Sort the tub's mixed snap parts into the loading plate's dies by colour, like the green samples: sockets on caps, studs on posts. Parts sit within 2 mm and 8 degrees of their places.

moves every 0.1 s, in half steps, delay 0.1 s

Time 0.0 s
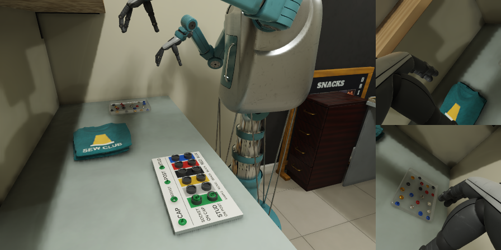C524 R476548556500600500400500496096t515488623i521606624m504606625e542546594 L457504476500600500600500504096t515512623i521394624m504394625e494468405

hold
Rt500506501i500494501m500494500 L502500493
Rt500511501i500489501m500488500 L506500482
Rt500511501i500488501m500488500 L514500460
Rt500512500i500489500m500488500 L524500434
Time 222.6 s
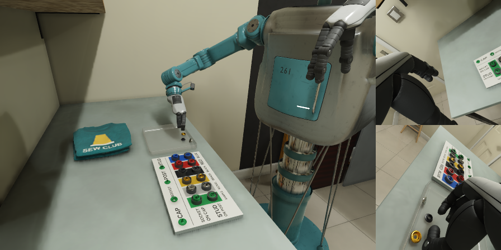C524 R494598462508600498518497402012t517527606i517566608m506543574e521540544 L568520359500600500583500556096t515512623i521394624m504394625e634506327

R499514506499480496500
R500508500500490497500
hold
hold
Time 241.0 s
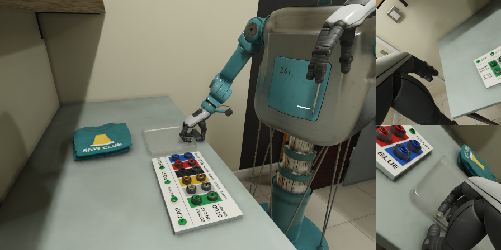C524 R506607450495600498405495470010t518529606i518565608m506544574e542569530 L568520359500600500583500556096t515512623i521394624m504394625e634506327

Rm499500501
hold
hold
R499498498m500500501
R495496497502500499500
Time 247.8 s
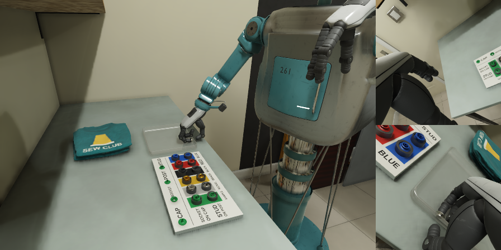C524 R506607450514599505406514471010t518529606i518565608m507543575e538569525 L568520359500600500583500556096t515512623i521394624m504394625e634506327

hold
hold
hold
R496496498
R493490498500500497500
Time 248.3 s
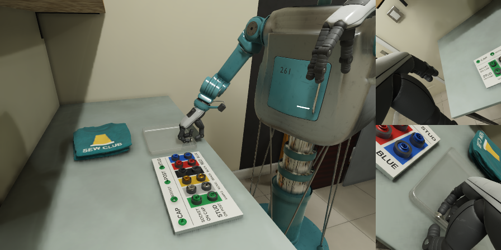C524 R505607449513599505406514471010t518529606i518565608m507543575e538569525 L568520359500600500583500556096t515512623i521394624m504394625e634506327

R493488498503500490500
R493486498504500486500
R491488495506500485500e477490480
R488492494505500483500e475490479
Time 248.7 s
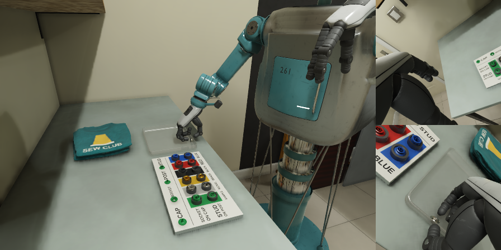C524 R504604449522597507407523471010t518529606i518565608m507543575e534567522 L568520359500600500583500556096t515512623i521394624m504394625e634506327

R486498496505500483500
R486502496504500486500
R490504497
R494506499500500497500
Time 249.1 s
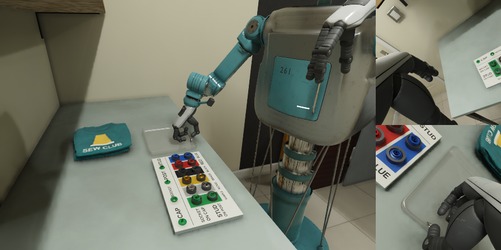C524 R502604448531595510410532472010t518529606i518565608m507543575e531566518 L568520359500600500583500556096t515512623i521394624m504394625e634506327

R497506500
hold
R499502498
hold
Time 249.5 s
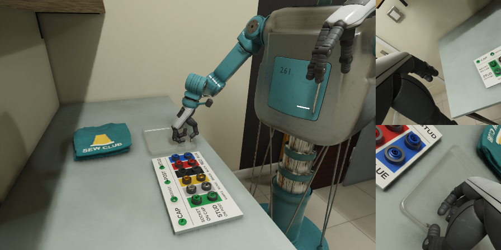C524 R501605448531595510410533472010t518529606i518565608m507543575e531566518 L568520359500600500583500556096t515512623i521394624m504394625e634506327

hold
hold
hold
R497500500
R494502499
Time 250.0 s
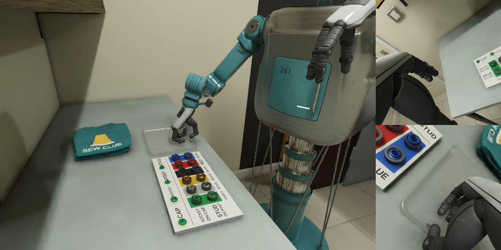C524 R501605448531595510410533472010t517529606i518565608m507543575e531566518 L568520359500600500583500556096t515512623i521394624m504394625e634506327

R494502499
R496500498
R496500498t500500501
R495502497
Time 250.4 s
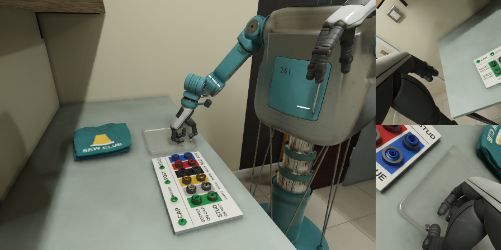C524 R500605448531595510410533472010t517529606i518565608m507543575e531566518 L568520359500600500583500556096t515512623i521394624m504394625e634506327

R493500498
R493498498
R494494499
R496488498
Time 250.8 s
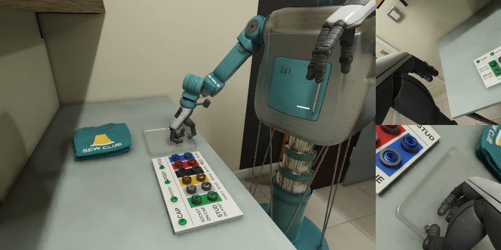C524 R499605447531595510410533472010t517529607i518565608m507543575e530566517 L568520359500600500583500556096t515512623i521394624m504394625e634506327

R497482500
hold
hold
hold
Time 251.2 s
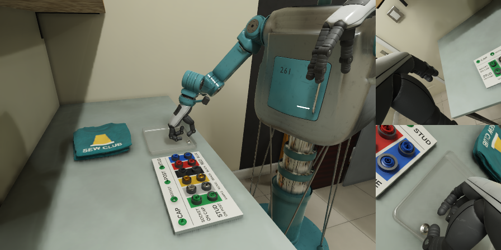C524 R498602447531595510410532472010t517529607i518565608m507543575e529565517 L568520359500600500583500556096t515512623i521394624m504394625e634506327

R502500499498490501500
R502498499497478502500
R500498500494474502500
R500498500493472503500
